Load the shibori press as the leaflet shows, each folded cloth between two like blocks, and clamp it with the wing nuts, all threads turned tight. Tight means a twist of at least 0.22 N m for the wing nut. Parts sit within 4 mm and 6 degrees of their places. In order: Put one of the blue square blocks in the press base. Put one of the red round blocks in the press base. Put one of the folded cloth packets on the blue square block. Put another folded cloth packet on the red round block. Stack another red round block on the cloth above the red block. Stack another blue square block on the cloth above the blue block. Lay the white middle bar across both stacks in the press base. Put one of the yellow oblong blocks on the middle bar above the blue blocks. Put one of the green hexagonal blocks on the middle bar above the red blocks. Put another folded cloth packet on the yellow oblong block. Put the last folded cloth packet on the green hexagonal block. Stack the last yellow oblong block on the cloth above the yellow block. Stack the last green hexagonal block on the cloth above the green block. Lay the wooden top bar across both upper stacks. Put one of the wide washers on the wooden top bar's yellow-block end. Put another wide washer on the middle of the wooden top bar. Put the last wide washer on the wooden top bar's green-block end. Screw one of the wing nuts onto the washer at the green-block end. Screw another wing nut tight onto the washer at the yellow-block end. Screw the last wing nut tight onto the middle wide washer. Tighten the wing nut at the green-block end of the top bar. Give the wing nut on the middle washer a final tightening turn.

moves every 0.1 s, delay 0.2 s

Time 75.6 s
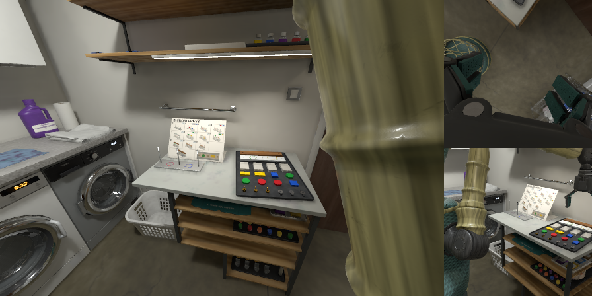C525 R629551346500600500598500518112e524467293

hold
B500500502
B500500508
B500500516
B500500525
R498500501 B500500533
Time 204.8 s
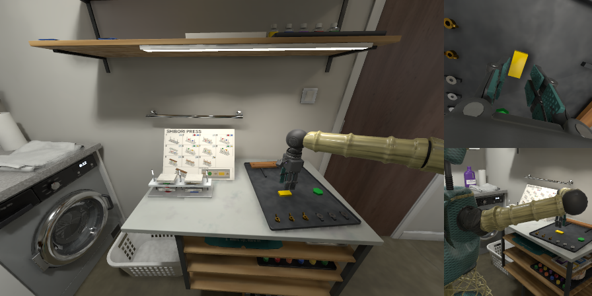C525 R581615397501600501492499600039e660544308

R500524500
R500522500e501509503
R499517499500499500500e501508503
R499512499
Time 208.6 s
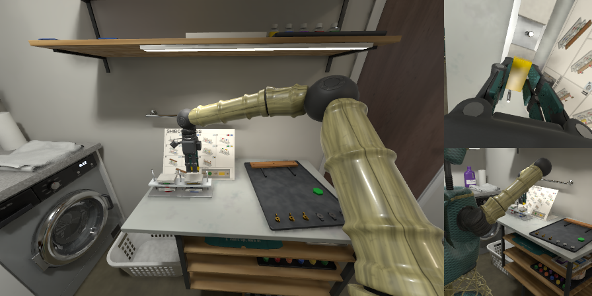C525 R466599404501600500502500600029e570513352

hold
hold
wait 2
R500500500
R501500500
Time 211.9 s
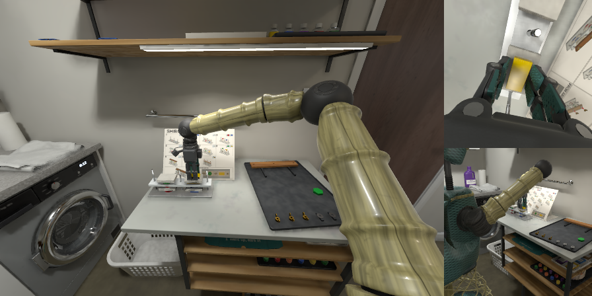C525 R466605403502600500502500600039e570515353

R516466499500500500512
R534476500500499500500e533493488
R551489499e548499487
R563500499e556503486
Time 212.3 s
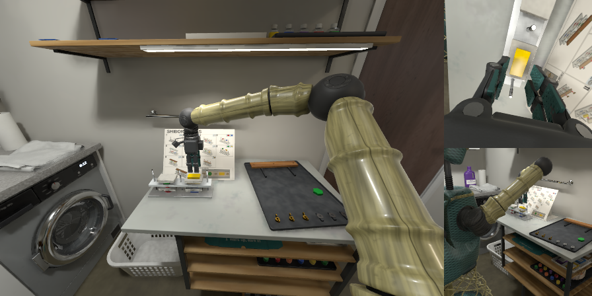C525 R471592403501600501502499600051e578510349

R565505498500499500500e556506484
R564509498e556509483
R564510499e554512482
R565510499500499499500e553513480
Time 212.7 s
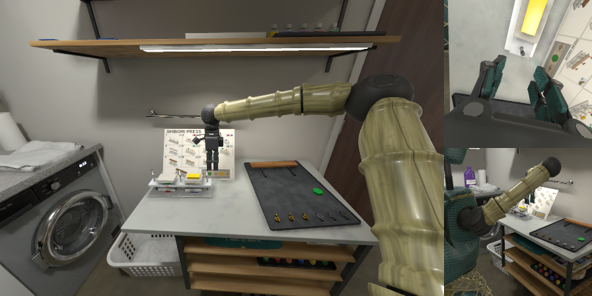C525 R497592403500600501500499600051e602512342

R565510498500498499500e551515478
R564508498e549516476
R564508499500499500500e548519475
R565509499500498500500e547521473
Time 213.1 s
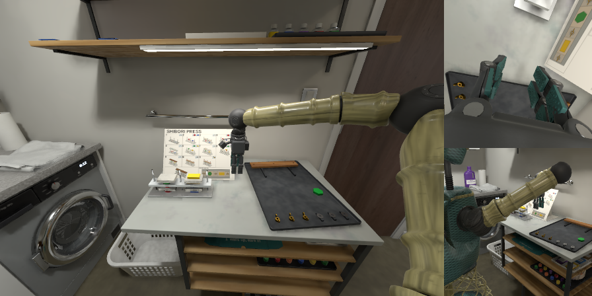C525 R526596402500600501499499600051e625519332

R565509499e544522472
R564509499500498499500e541524472
R564508499e538525472
R565508499500499499500e536526471
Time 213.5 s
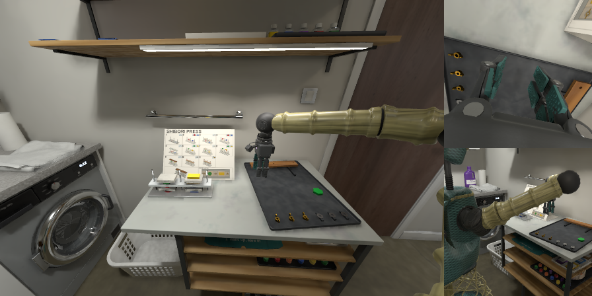C525 R554600402499600501497499600051e645529320

R564509499500499499500e533527471
R564509499500498499500e532529470
R565508499e529530471
R565508499500499499500e526530472
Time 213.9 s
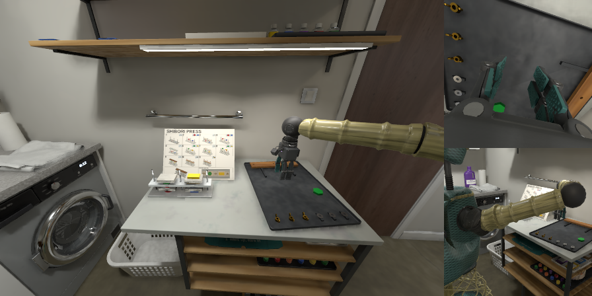C525 R582604401500600501494499600051e661542307

R564509499e523531473
R561511499500499499500
R556514499
R539516500
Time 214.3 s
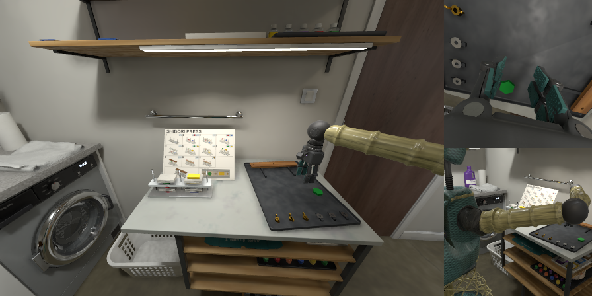C525 R610608401499600501493499600051e671556295

R523517500
R509510500
hold
hold
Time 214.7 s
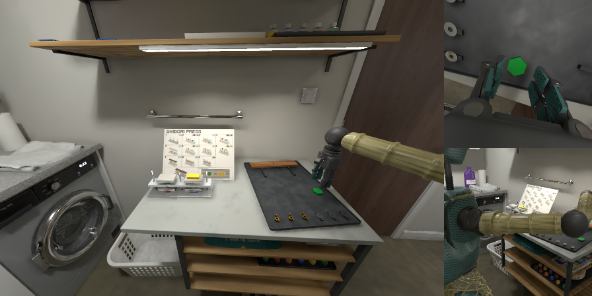C525 R624616400499600501492499600051e673562290

hold
hold
hold
R499499500
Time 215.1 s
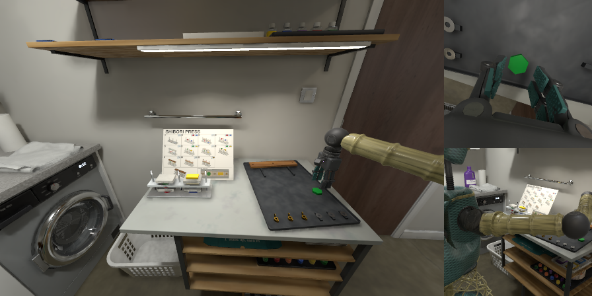C525 R623616400500600501492499600051e672561290

R499500501
hold
hold
hold
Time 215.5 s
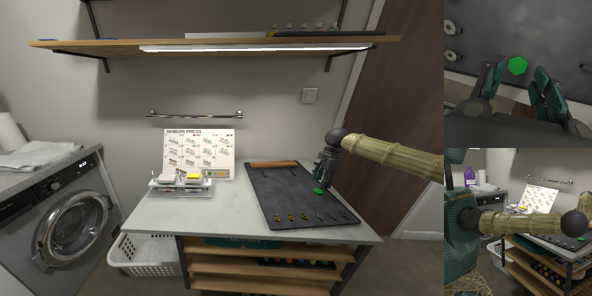C525 R624615401501600501492499600051e674561291

hold
R498509499
R498519498
R498523498
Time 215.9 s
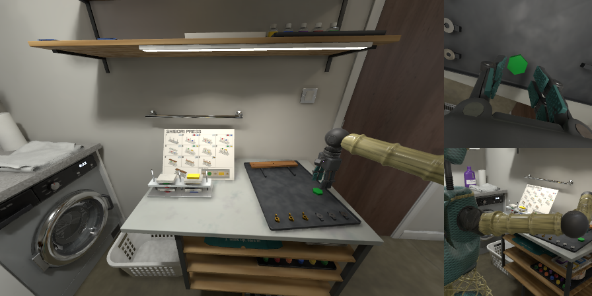C525 R624616401500600501492499600051e673562291

R499521499
R500518500
R501513500
R500506500
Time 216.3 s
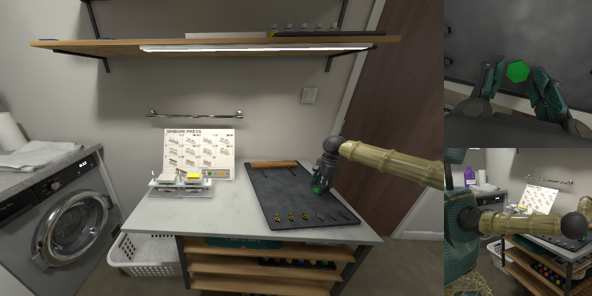C525 R624626400500600501492499600051e675564291

hold
R499499499500500499500
hold
R499499500500500500484
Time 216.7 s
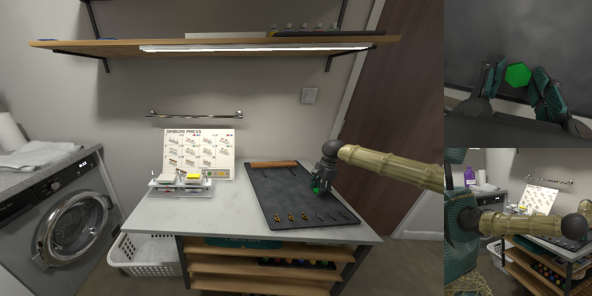C525 R624629400500600501492499600051e674564291

hold
hold
hold
hold
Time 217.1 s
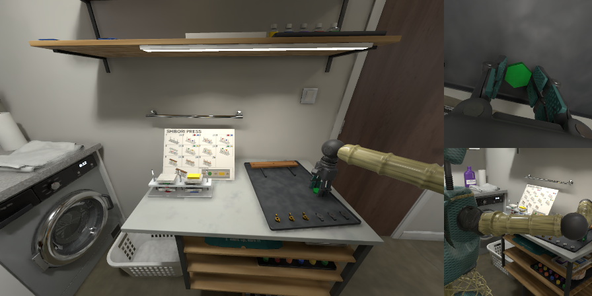C525 R625628400501600501492499600041e675564291

hold
R498487500
R495473500
R483464500
R467464500e491479512
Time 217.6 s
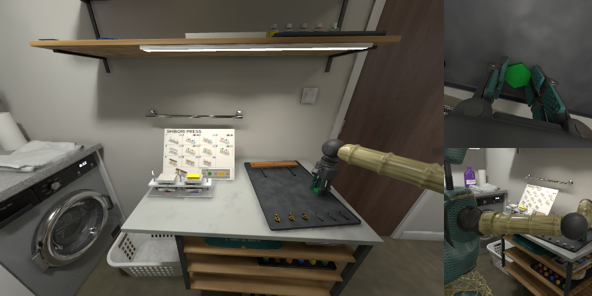C525 R624625400500600501492499600041e674562291

R451470501e486475520
R440478500e482472524
R435482501e478470527
R434485501500501500500e476471527
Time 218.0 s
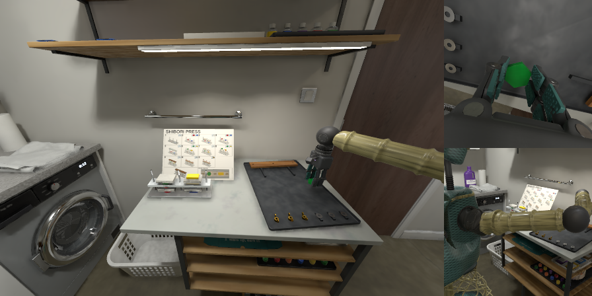C525 R607612401501600501492499600041e666551298

R435487501e474471527
R437488501500501501500e472473527
R439488502e469473528
R440489502499501502500e467474528
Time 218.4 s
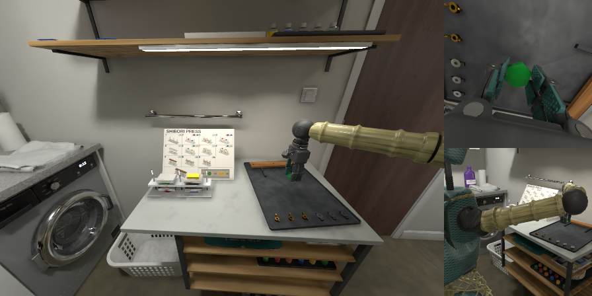C525 R581605401502600501493499600041e657537311

R437488501499501501500e464474528
R436486501500502501500e461475527
R436487501e458476527
R437488502e457479526
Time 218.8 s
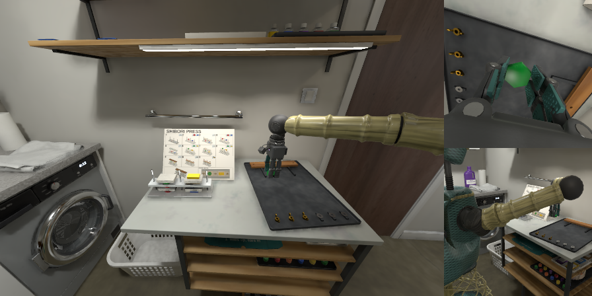C525 R554600402502600500495500600041e640526323

R437488502500501501500e455480525
R437488502e454482523
R436488501501501500500e452483522
R436489502501502500500e450485521
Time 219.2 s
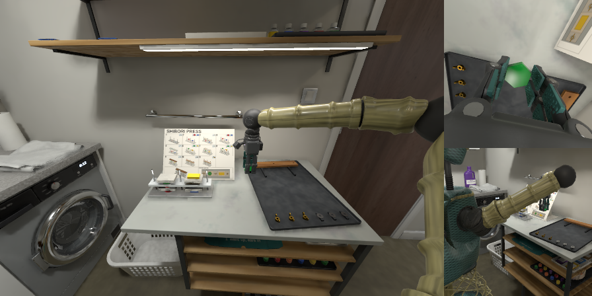C525 R527594402501600500497500600041e620517334

R437491501e450488520
R437492502500501501500e448490518
R437492502500501501500e447492516
R437493502e446495515
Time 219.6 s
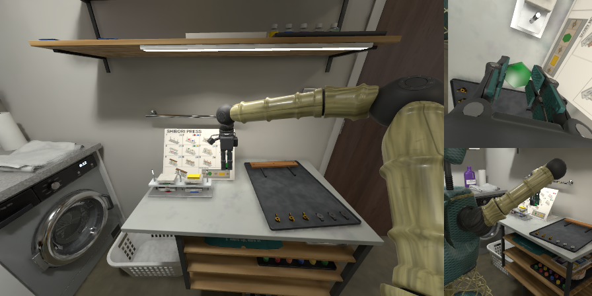C525 R500590403502600500498500600041e597511343

R436494502500501501500e445496514
R436496502e444498512
R436497502501501501500e443501510
R436498501501501500500e442504509
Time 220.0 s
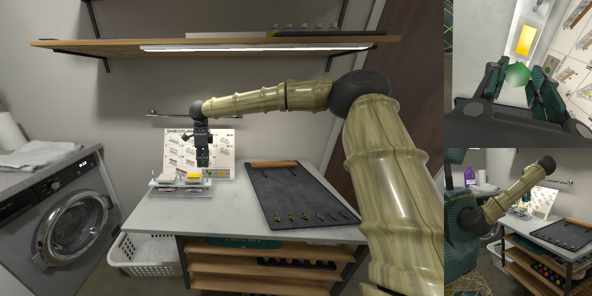C525 R472587403501600499500501600041e573509349

R436501501e441507508
R439506502e444510506
R450517502e454515506
R465526502
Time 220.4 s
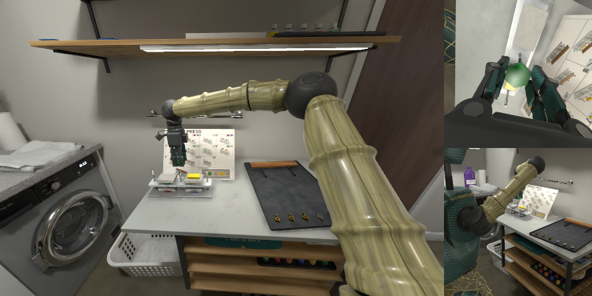C525 R445587404502600500501500600041e547512352

R483529502
R495525501500501501500
R501515500
hold
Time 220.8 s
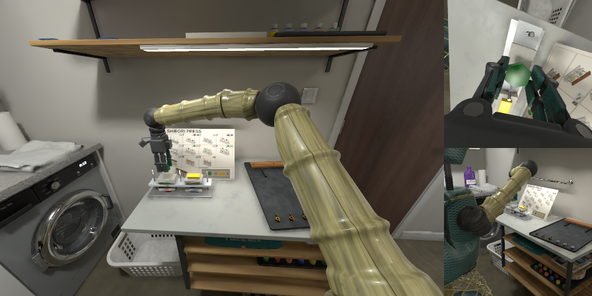C525 R432598404502600500501500600041e538517354

hold
hold
hold
hold
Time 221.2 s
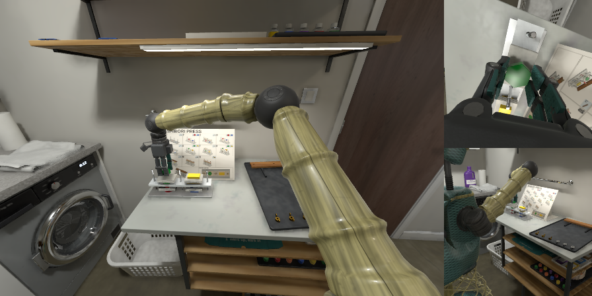C525 R432600404501600500502500600041e538518354

R501500500
hold
R501500500
hold
hold
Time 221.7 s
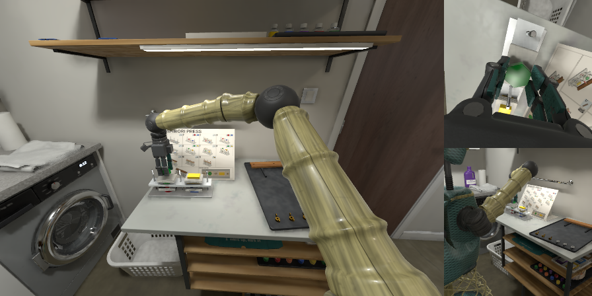C525 R432600404501600500502500600041e538518355

hold
R500507500501500500500
R500513500
R500514500
R500510500e502506504
hold
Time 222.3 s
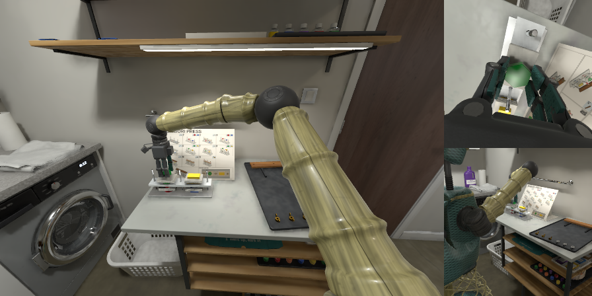C525 R432604404501600501502499600041e538519355

R500501500
hold
hold
hold
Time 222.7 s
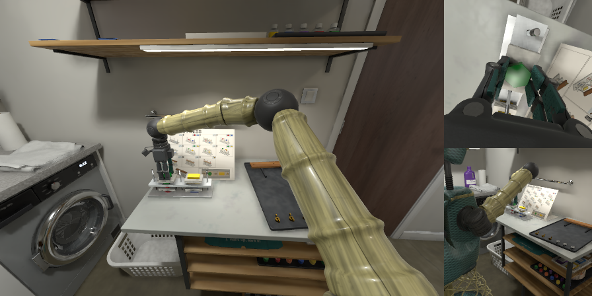C525 R432606404501600501502499600041e538520356

R500500499500500500510
hold
hold
hold
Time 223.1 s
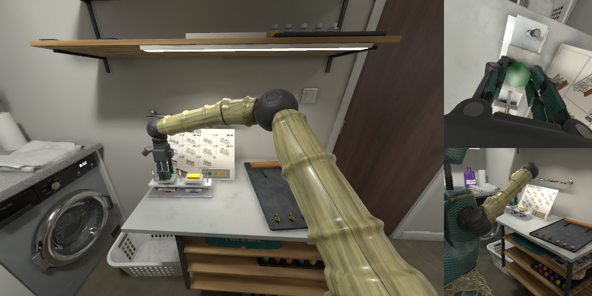C525 R432606404501600501502499600051e538520356

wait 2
R500487500
R501474500
R507464500
R517463500500500500515e519485493
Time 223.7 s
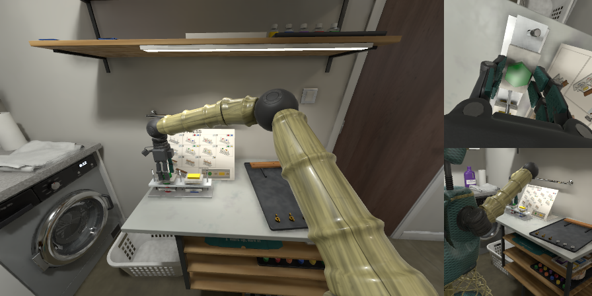C525 R432603404501600501502499600051e539518354

R536471503e535487495
R553482505500499500500e549489495
R561492505e556492495
R563497505e556495494
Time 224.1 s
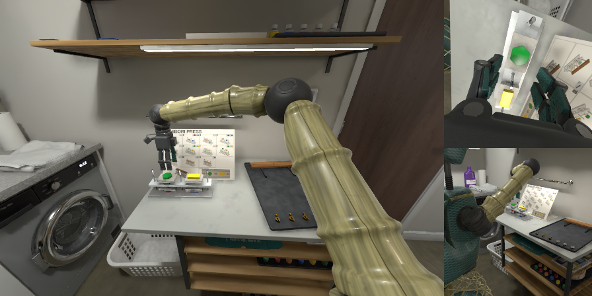C525 R444589405501600501502499600066e553512352

R564500505499499500500e556498492
R564500506e555501491
R564501507500498499500e553503491
R563502510e551505490
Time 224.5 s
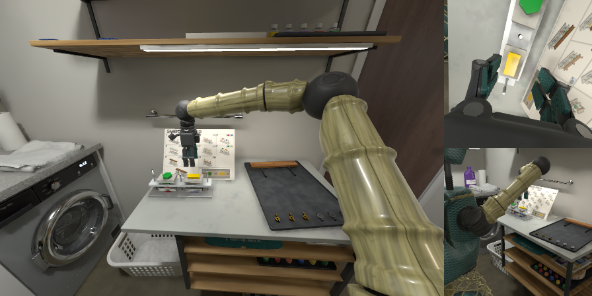C525 R471588407500600501500499600066e577510349

R562503513500498500500e548508489
R562504515e545511489
R561505517500499499500e541512490
R560507520500498499500e537513491
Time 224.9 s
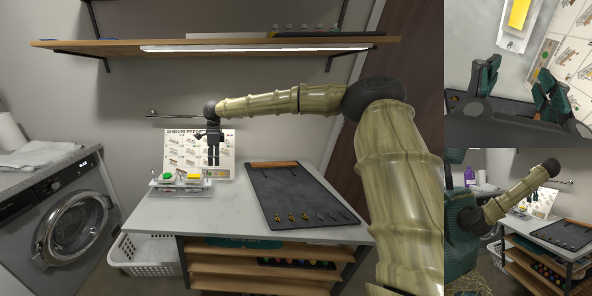C525 R498589412500600501497499600066e599514344

R559508523e533515492
R558509525500499499500e529516493
R557510528500498499500e525516495
R555511530e521517498
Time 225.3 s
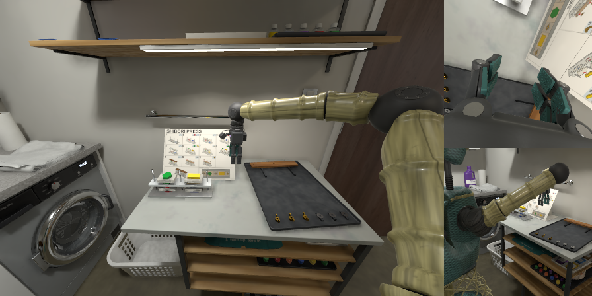C525 R525592421500600501495499600066e614520341

R552511533500499500500e516517500
R551512535501498500500e511516502
R550514537e507516504
R548514537501499499500e503518508
